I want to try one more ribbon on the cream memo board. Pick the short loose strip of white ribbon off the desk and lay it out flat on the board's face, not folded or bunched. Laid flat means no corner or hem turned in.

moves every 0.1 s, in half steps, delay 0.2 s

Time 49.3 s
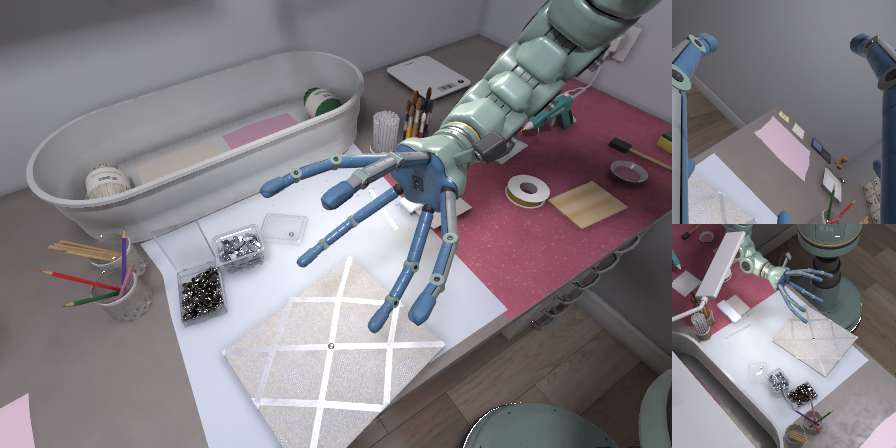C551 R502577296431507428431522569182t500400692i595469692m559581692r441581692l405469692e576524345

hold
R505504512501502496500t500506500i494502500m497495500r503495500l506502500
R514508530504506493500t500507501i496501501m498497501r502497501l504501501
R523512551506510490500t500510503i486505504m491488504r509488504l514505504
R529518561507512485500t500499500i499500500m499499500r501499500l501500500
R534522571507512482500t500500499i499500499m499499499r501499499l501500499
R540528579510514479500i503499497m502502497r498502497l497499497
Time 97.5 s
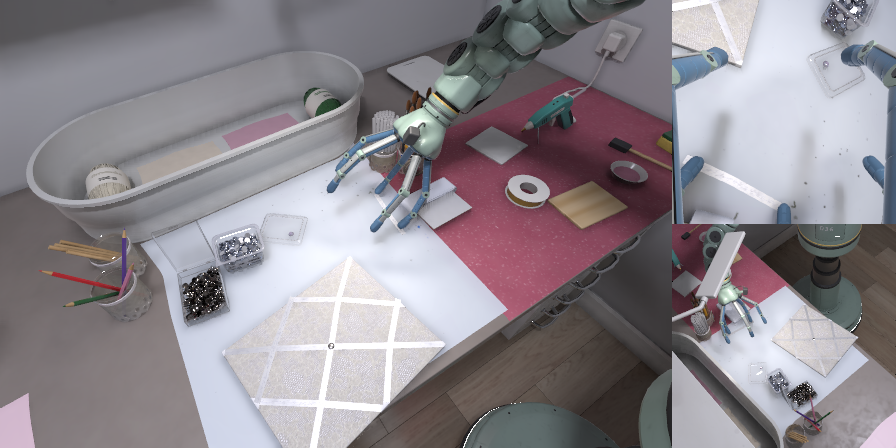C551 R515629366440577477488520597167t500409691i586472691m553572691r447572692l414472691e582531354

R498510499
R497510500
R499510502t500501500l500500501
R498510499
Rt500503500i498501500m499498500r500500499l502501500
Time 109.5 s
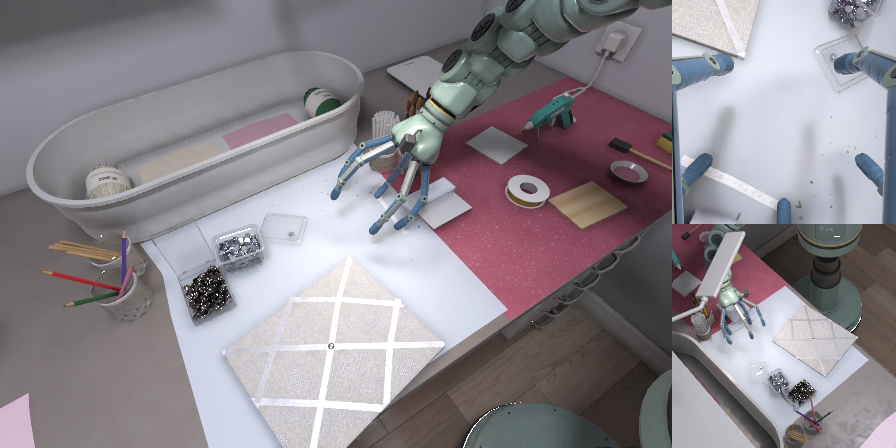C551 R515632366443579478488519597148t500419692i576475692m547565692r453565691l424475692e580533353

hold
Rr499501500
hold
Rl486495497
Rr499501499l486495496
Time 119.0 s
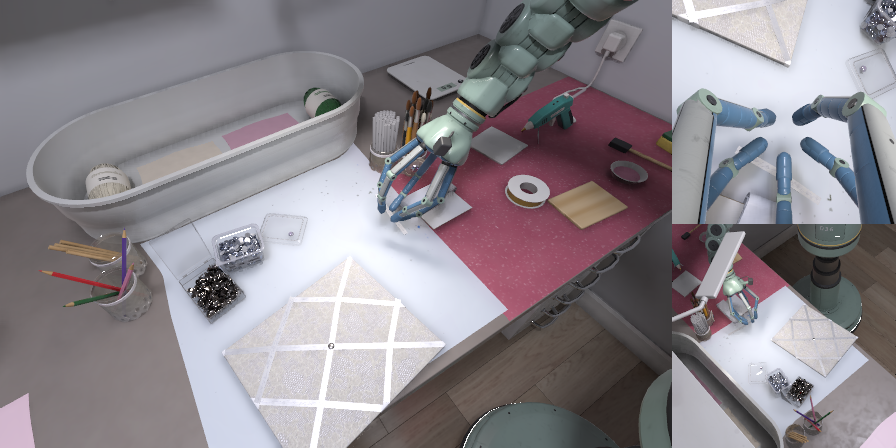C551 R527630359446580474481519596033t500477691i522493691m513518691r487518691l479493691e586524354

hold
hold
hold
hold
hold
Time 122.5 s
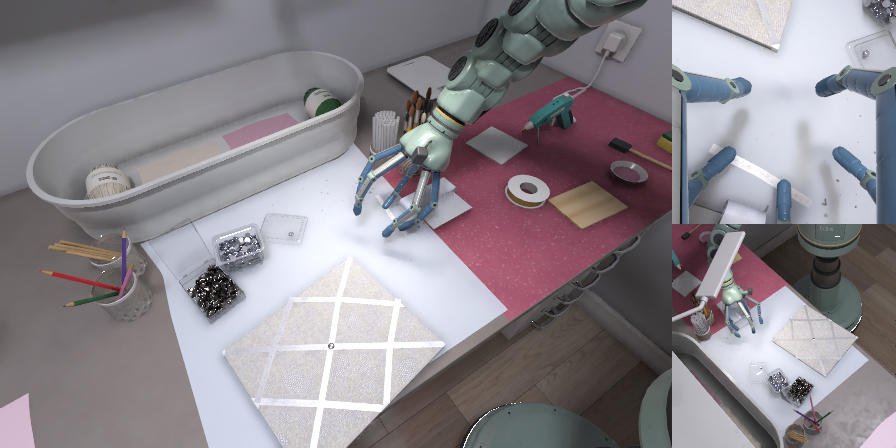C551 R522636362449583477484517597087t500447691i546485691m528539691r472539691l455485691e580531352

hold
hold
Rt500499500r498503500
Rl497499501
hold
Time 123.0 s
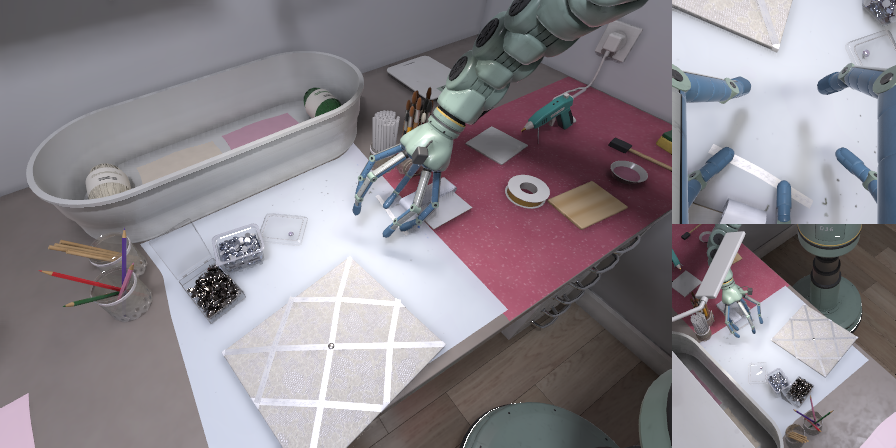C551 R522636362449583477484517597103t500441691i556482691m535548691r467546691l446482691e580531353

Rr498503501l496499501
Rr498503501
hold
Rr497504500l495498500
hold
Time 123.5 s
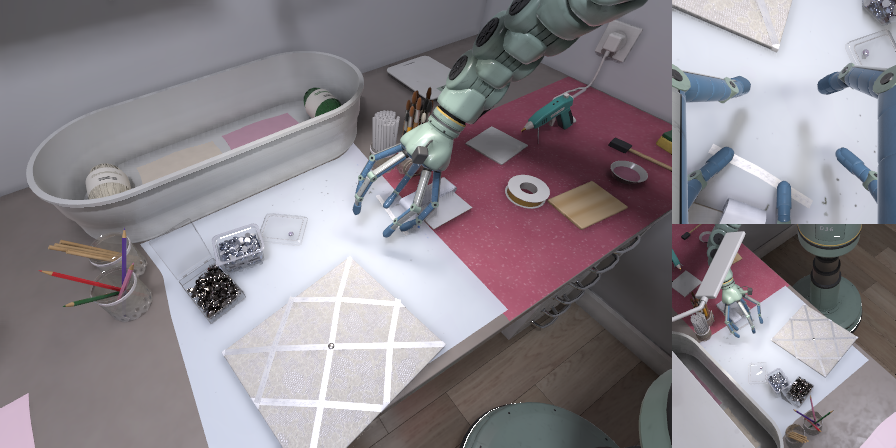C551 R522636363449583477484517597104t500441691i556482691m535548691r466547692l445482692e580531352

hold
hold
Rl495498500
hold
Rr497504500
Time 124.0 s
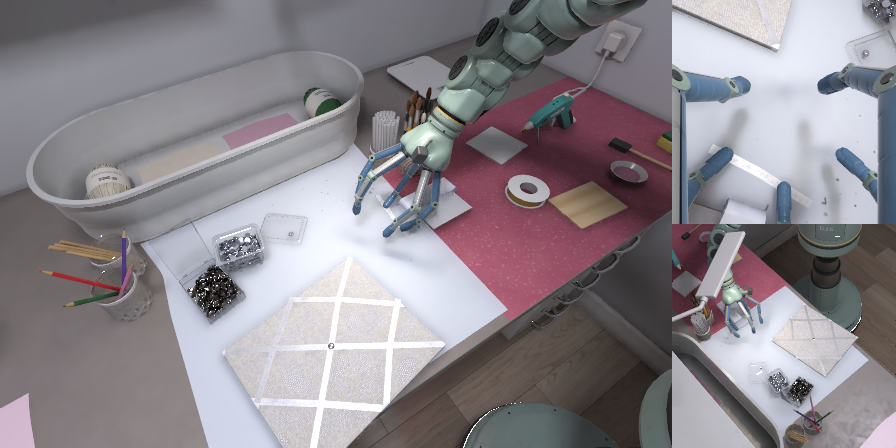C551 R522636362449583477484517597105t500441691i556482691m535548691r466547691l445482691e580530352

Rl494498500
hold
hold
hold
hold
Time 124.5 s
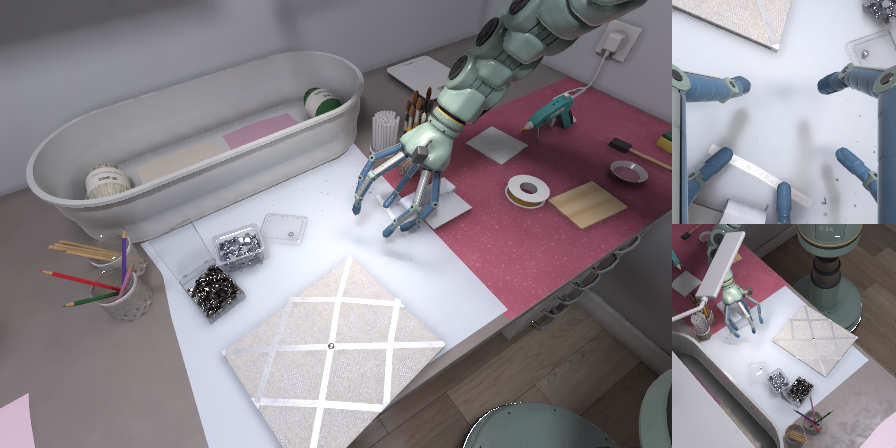C551 R522636362449583477484517597105t500441691i556482691m535548691r465548691l444482691e580530352

hold
hold
hold
Rl494498500
hold
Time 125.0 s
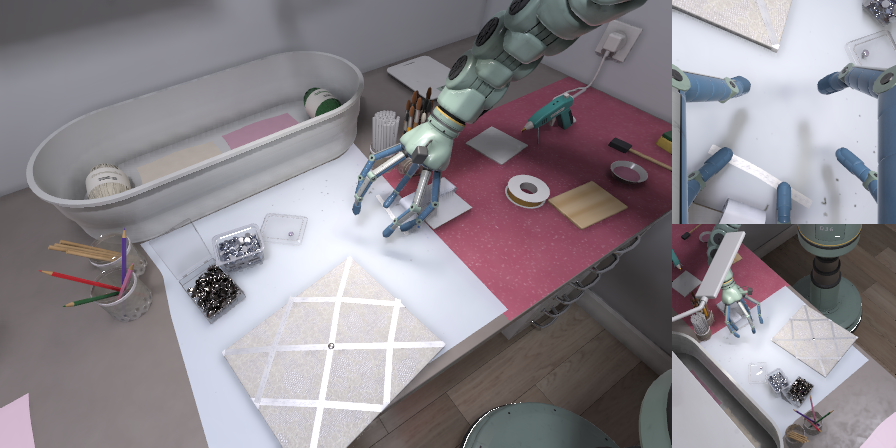C551 R521636362449583477484517597105t500441691i556482691m535548691r465548691l444482691e580530352

hold
hold
Rr497504500
hold
hold
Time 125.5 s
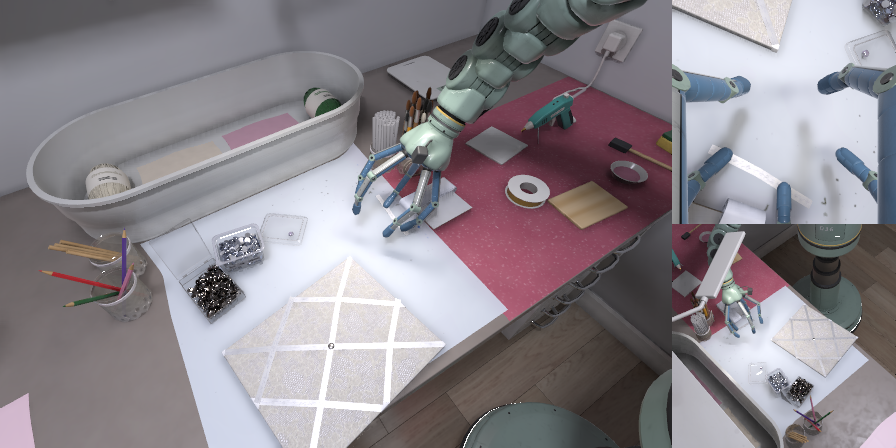C551 R521636362449583477484517597105t500441691i556482691m535548691r465548691l444482691e580530352

Rr497504501
hold
Rl494498500
hold
hold
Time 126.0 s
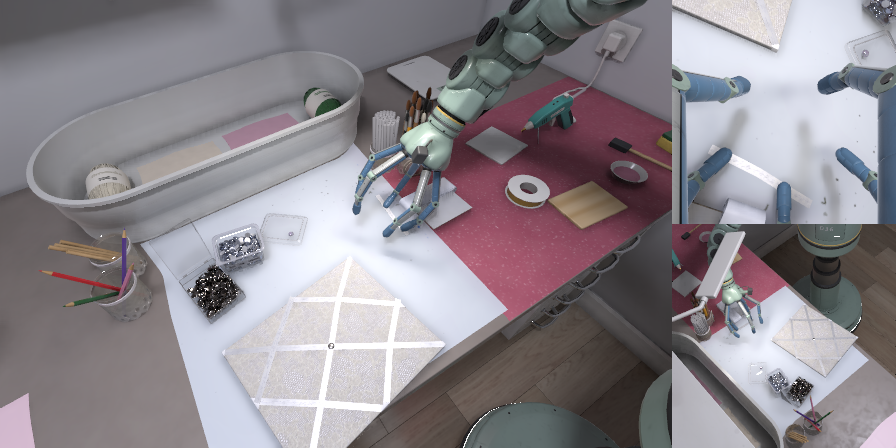C551 R522636363449583477484517597105t500441691i556482691m535548691r465548692l443482691e580530352

hold
Rl495498501
hold
Rr497504500
hold
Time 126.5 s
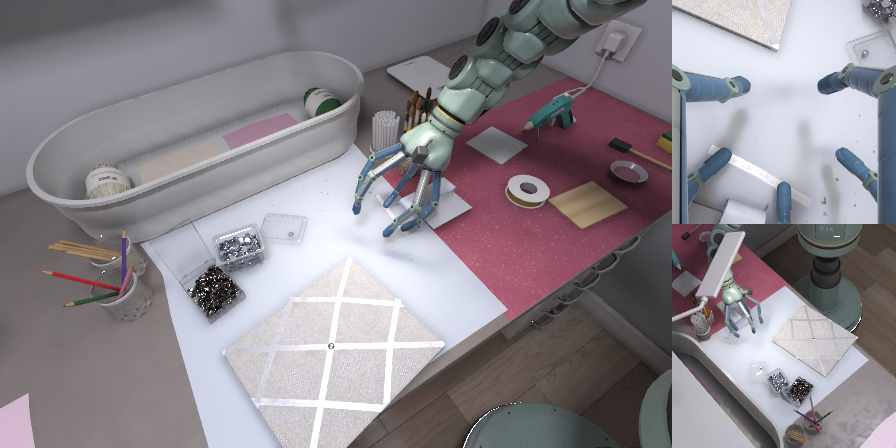C551 R522636363449583477484517597105t500441691i556482691m535548691r465548692l443482692e580530352

hold
hold
Rr497504499
hold
hold
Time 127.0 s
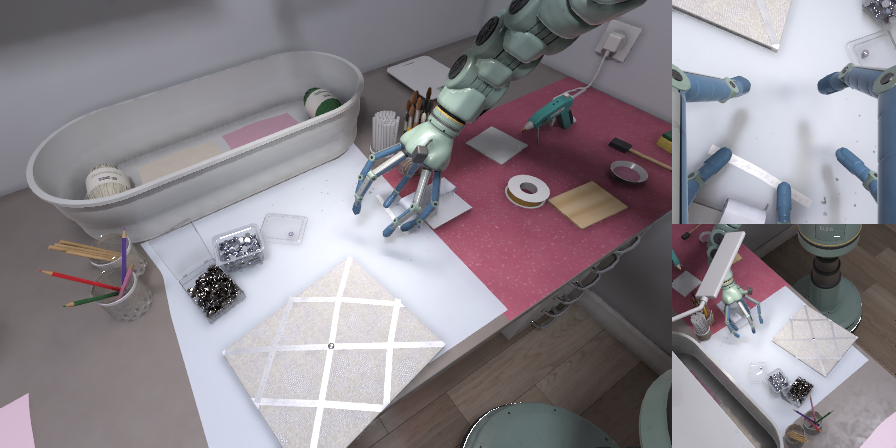C551 R522636363449583477484517597106t500441691i556482691m535548691r465548692l443482692e580530352

Rl495499500
Rr498502500
hold
hold
Rr499501501l496499500
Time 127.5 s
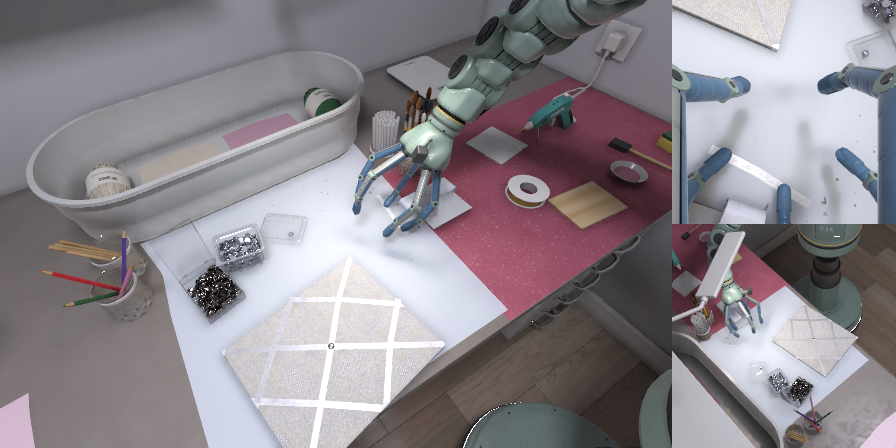C551 R522636363449583477484517597107t500441691i556482691m535548691r464549691l443482692e580530352

Rt500501500i499500500m499499500l497499500
R502508501t500504500i495502500m497496500r503496500l503501500
R504512501500500500500t500509499i488504499m493490499r507490499l511504499
R504512501t500518498i476508497m485480497r515479497l524508497
R503510500500500500500t500525496i467511494m480472494r520472494l533511494
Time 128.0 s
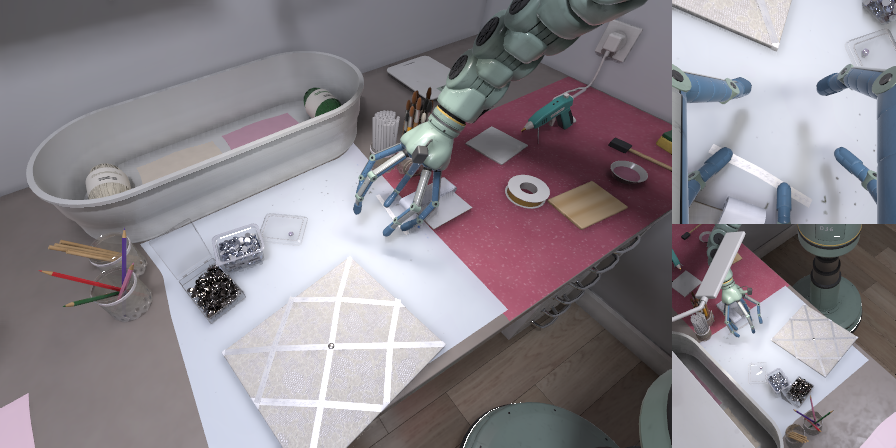C551 R522636363449583477484517597096t500445691i551484691m532543691r468545691l448483691e580531353

R504504501501500498500t500497501i506498501m504505501r497504501l495498501
R504502501t500496502i510497503m506508503r495507503l492497503
R503502503t500488503i519494504m511516504r489515504l482494504
R503504503t500499501i503499501m502503501r498502501l497499501
R503504503501500498500i502499500r498503500l495499500
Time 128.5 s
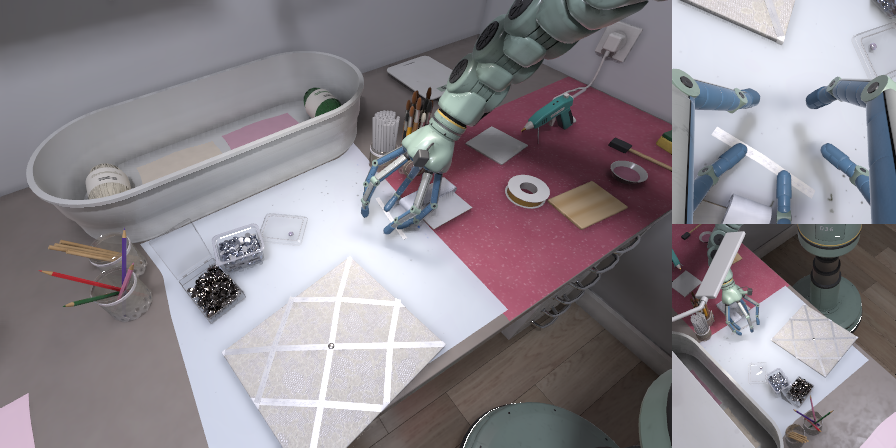C551 R523638363450584478484517597077t500454691i543486691m527537691r474535691l459487691e581532353

Rr497504501
Rl494498501
Rr496505501l493498501
Rr496506501l492498501
Rr495506501
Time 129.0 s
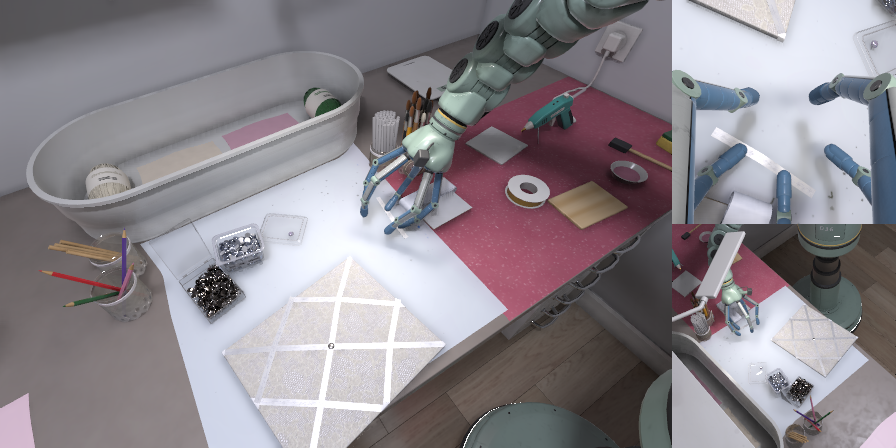C551 R523638363450584478485516597079t500453692i545485691m528538692r474535691l459487691e580531352

Rr495507501l491497501
Rr495507501
Rr495507501l491497502
Rr494508502l490497502
hold
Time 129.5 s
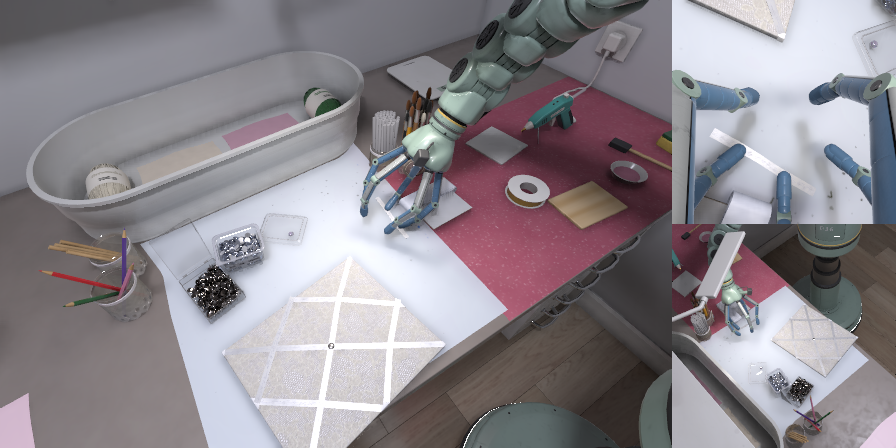C551 R523638364450584478485516597080t500453692i545485691m528538692r474536691l457486691e580531352

R501506498l490497501
Rr494508501l490497501
Rl489497501
hold
Rl489496501
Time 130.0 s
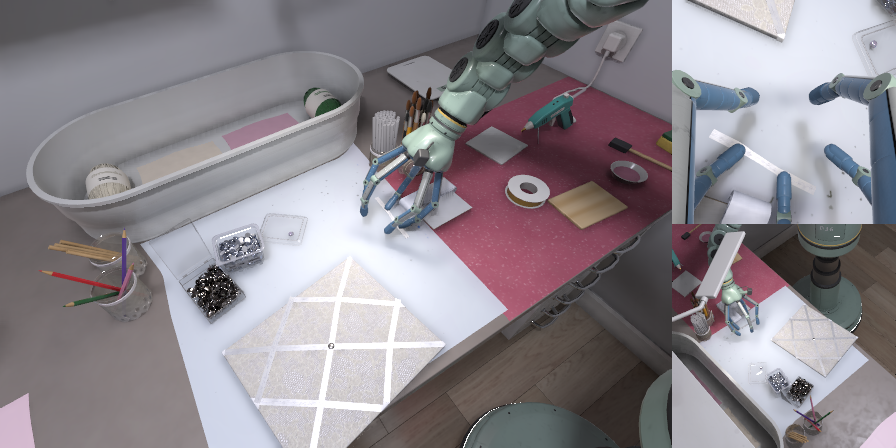C551 R523637364451584478485516598080t500453692i545485691m528538692r473537692l457486691e580531352

Rr494509501l488496501
hold
Rr493509501
Rl488496501
hold
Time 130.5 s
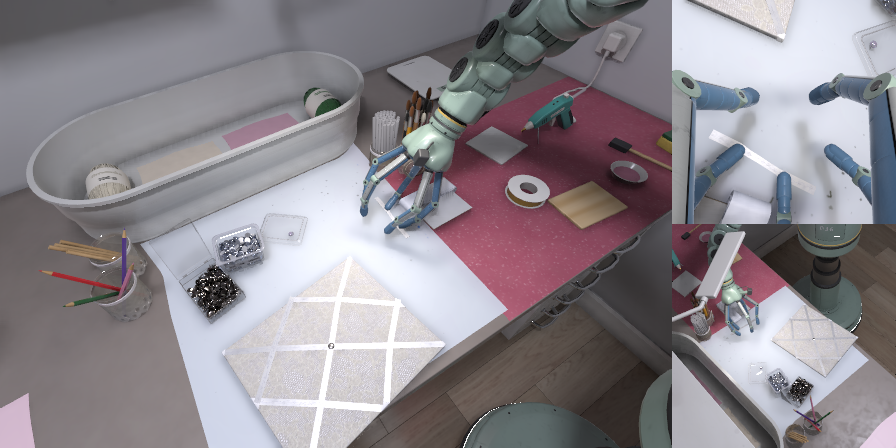C551 R523637364451584478485516598081t500453692i545485691m528538692r473537691l456486691e580531352

Rl487496501
hold
Rr493510500
hold
hold
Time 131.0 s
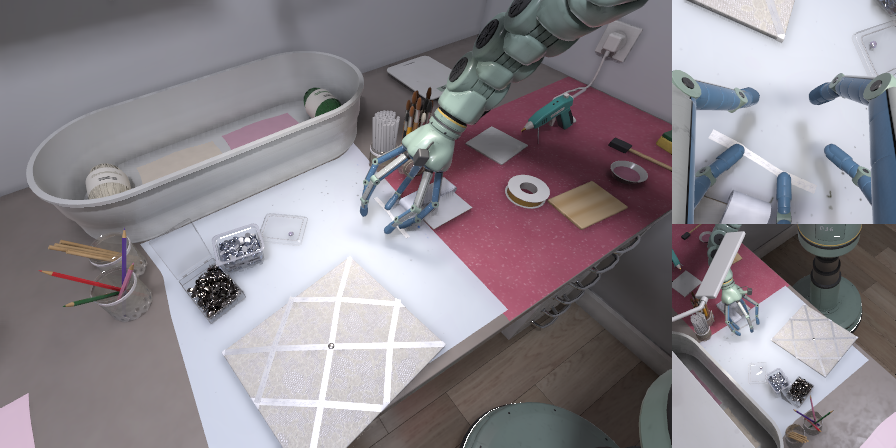C551 R523637364451584478485516598081t500453692i545485691m528538692r472538691l456486691e580531352

Rl487496502
Rr494508501
hold
Rr495507502l487496501
Rl486496501
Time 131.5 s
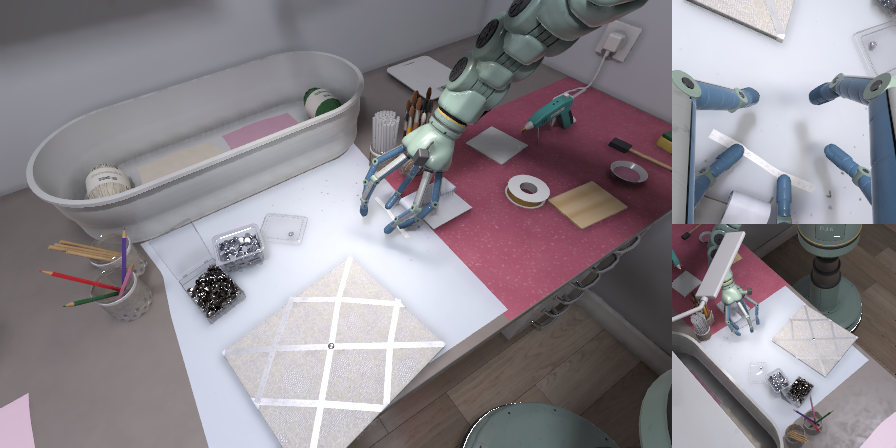C551 R523637364451584478485516598083t500453692i545485691m528538692r471540691l456486692e580531352

hold
hold
hold
Rr495506502
hold
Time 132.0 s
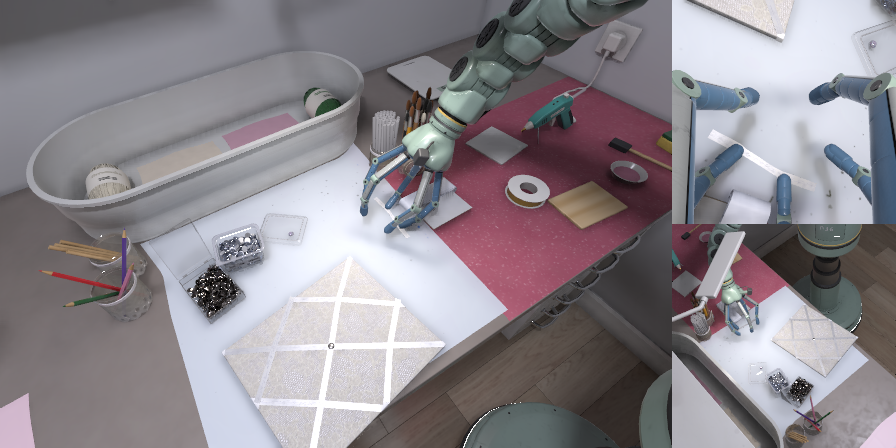C551 R523637364451584479485516598082t500453692i545485691m528538692r471539691l455485692e580530352

Rr496506501
hold
hold
hold
hold
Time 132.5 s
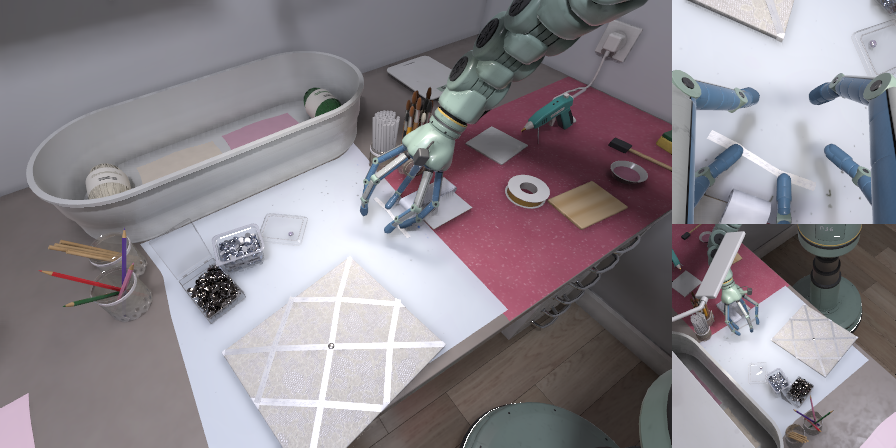C551 R523637364451584479485516598082t500453692i545485691m528538692r472539692l455485692e580530352

Rr496505501l488496501
hold
hold
hold
hold
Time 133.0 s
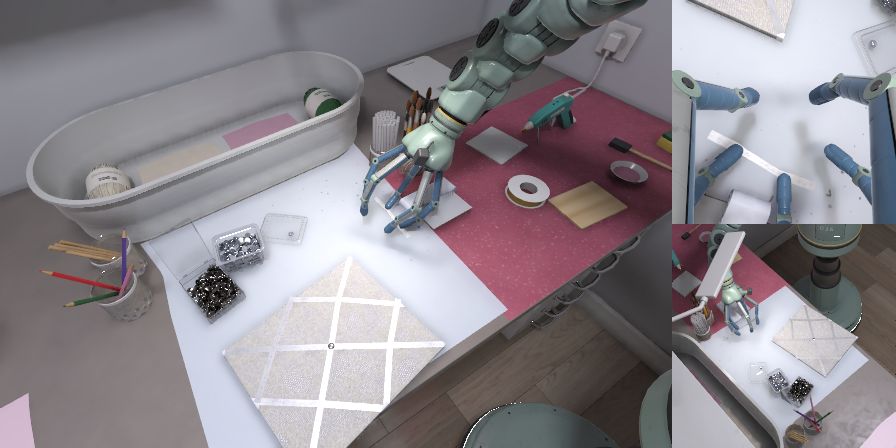C551 R523637364451584479485516598082t500453692i545485691m528538692r472539692l455485692e580530352

hold
Rr497504500
hold
Rl489496501
hold
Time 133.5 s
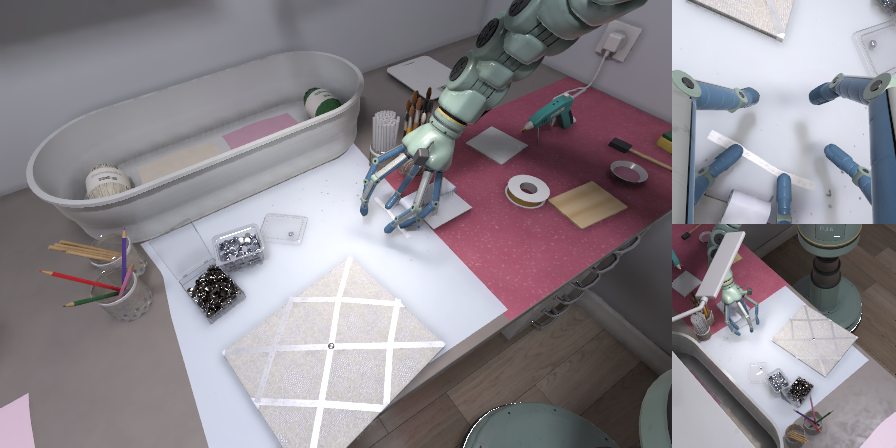C551 R523637364451584479485516598082t500453692i545485691m528538692r472539691l455485691e580531352

hold
hold
Rr498503501
hold
hold
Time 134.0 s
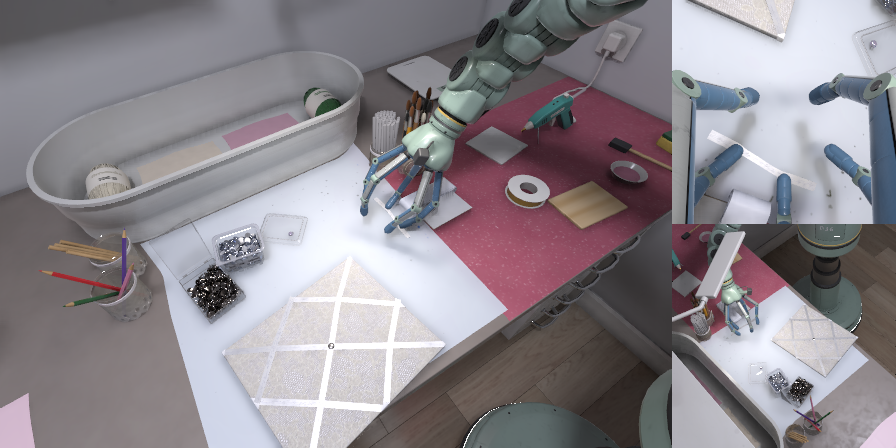C551 R523637364451584478485516597082t500453692i545485691m528538692r472539691l455485691e580531352

hold
hold
hold
hold
Rr498502501
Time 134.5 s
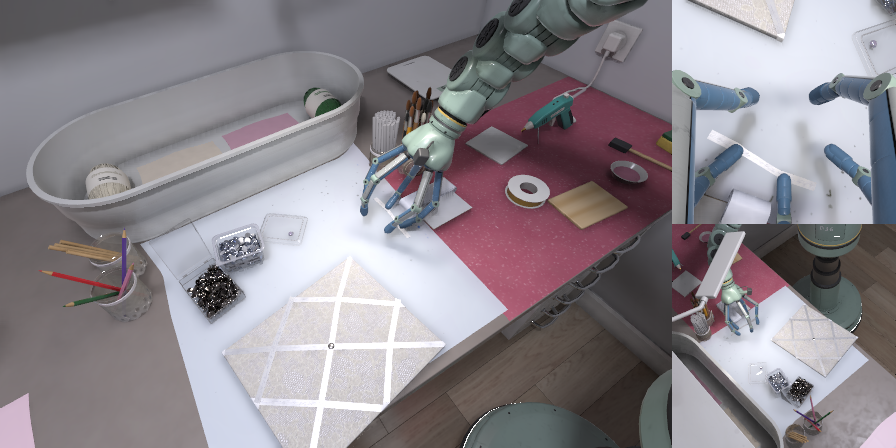C551 R523637364451584479485516598082t500453692i545485691m528538692r472539691l455485691e580531352

hold
Rl489497501
hold
hold
Rr499502500
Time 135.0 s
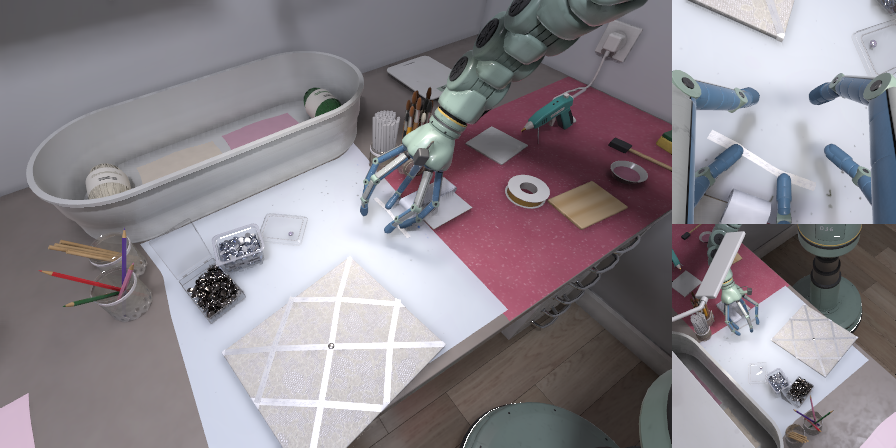C551 R523637364451584479485516598082t500453692i545485691m528538692r472539692l455485691e580531352

hold
Rl490497501
hold
hold
Rr499501501
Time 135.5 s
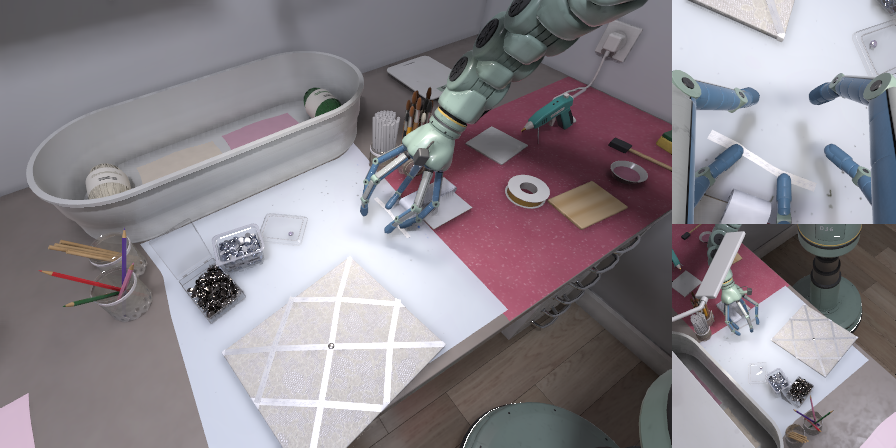C551 R523637364451584478485516598082t500453692i545485691m528538692r472539691l455485691e580531352

hold
hold
hold
hold
hold
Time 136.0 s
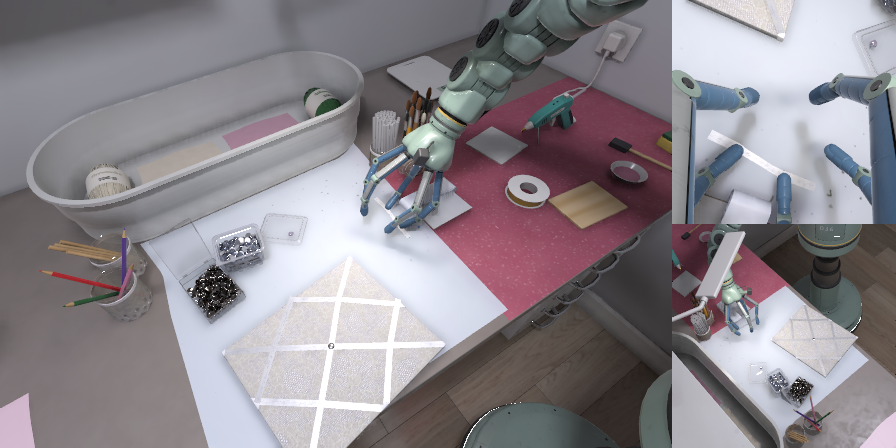C551 R523637364451584479485516598082t500453692i545485691m528538692r472538692l455485691e580531352

hold
R501510498t500504500i496501500m498497500r502497500l499500501
R504512498498500499500t500510500i491503500m494492500r506492500l508503501
R506512500t500503499i496501499m497496499r502497499l504501499
R503510503501500498500t500508498i489504498m493490498r507491498l511504498
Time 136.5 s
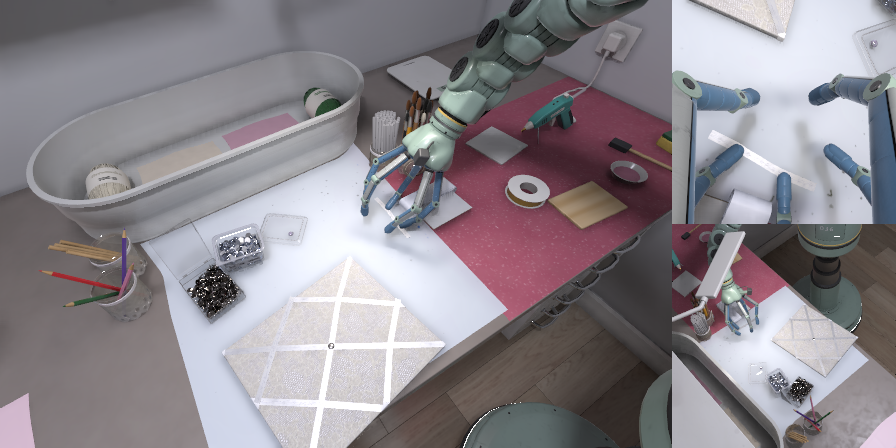C551 R524638364451585478485517597073t500457692i541487691m525535692r475535691l459487691e580531352

R502508501t500514497i482506496m489485496r511485496l517506496
R503506500t500517497i479507496m487483495r512484496l519506496
Rt500513497i484505496m490486496r510487496l516505496
Rt500491503i512496504m507510504r493510504l489496504
hold
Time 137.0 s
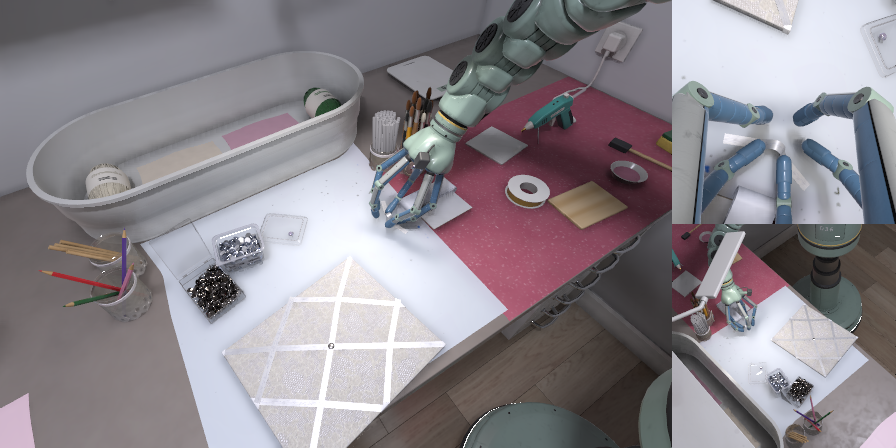C551 R525640364452585479485516598028t500476688i518494687m511515686r489515686l481494686e580532352

Rt500489503i515495504
hold
Rr497504501l495498501
Rr497505501l494498501
Rr496505501
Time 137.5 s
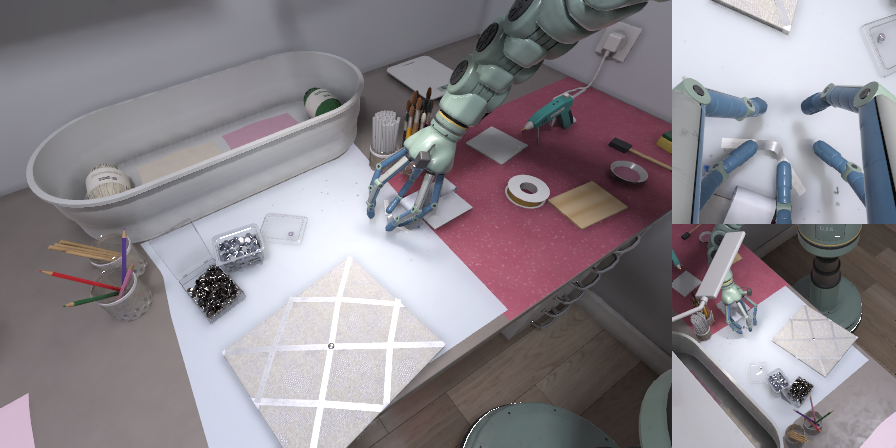C551 R525639364452585479485516598057t500464692i534489691m521529692r481526691l469490691e580532352

Rr496505501l494498501
Rr496506501l493498501
hold
Rl493498502
Rr496506502
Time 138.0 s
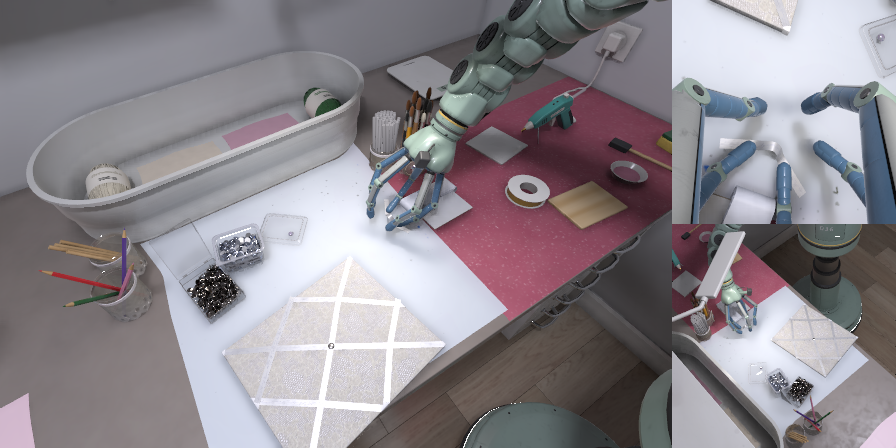C551 R525639364452585479485516598058t500464692i534489691m521529692r480528691l467489691e580532352

Rl493498502
hold
Rl492498502
Rr496506502
hold
